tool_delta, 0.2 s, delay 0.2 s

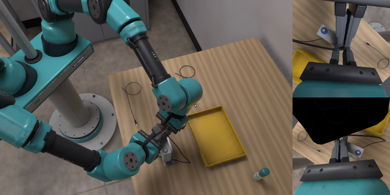R -6 791 294, 54 57 62, 75 0 -66, 2. L 20 808 322, -35 88 -32, -67 0 74, 13. Camera 939, -5 87 50, 100 6 0

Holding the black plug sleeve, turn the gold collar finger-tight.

R499500500500500500498 L504512500534501437487
